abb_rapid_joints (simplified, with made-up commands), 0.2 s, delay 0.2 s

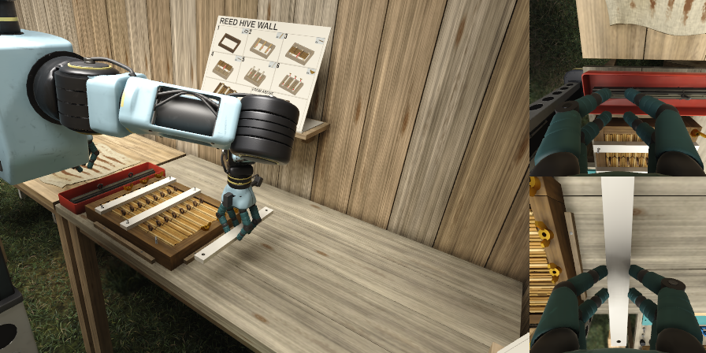R joints 86 68 -117 116 -106 64 -39, 385 -287 98, 0 -1 -100, 2 -100 1, 24, tips 19 -19 130, 19 21 131, -19 21 131, -19 -19 130. L joints 67 87 -98 136 -114 70 55, 295 298 125, -1 0 -100, 100 2 -1, 16, tips 19 16 131, 19 -16 131, -19 -16 131, -19 16 131. Torso joints 814. Base. Camera -219 -768 633, 74 50 -44, 59 -81 7
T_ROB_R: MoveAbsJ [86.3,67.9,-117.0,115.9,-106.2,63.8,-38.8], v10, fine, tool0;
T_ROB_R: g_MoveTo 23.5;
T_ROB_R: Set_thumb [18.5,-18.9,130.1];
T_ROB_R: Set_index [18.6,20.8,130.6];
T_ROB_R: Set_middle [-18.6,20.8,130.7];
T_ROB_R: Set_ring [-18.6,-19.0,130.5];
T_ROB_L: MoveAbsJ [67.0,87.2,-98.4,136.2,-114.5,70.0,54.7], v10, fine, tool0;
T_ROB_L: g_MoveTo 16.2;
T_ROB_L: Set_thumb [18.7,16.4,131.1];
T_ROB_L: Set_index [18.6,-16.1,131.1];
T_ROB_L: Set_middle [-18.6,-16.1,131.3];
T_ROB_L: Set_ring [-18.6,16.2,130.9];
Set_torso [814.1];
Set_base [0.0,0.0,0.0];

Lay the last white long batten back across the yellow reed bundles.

T_ROB_R: MoveAbsJ [82.2,48.6,-113.3,115.0,-108.4,66.3,-19.5], v400, fine, tool0;
T_ROB_R: g_MoveTo 8.9;
T_ROB_R: Set_thumb [18.5,0.8,121.8];
T_ROB_R: Set_index [18.6,-10.4,116.0];
T_ROB_R: Set_middle [-18.6,-10.2,116.1];
T_ROB_R: Set_ring [-18.6,10.6,116.0];
T_ROB_L: MoveAbsJ [67.0,87.3,-98.5,136.4,-114.5,70.0,54.7], v10, fine, tool0;
T_ROB_L: g_MoveTo 16.5;
T_ROB_L: Set_thumb [18.7,16.2,131.1];
T_ROB_L: Set_index [18.6,-16.8,131.2];
T_ROB_L: Set_middle [-18.6,-16.4,131.5];
T_ROB_L: Set_ring [-18.6,16.3,130.8];
Set_base [0.1,0.0,0.0];
